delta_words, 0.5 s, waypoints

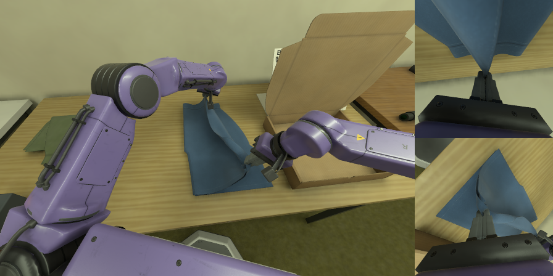R 134 423 239, -36 90 23, -83 -42 37, 4. L -8 454 630, -16 78 61, -97 -23 5, 6. Base. Head 12 52. Camera 546, 0 79 62, 100 0 0

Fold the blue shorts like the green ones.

R right 33 down 51 away 3 cw 6 tipleft 5 close 1 L right 25 down 41 away 3 tipaway 1 cw 1 tipleft 2 close 6 B500500500 E499500
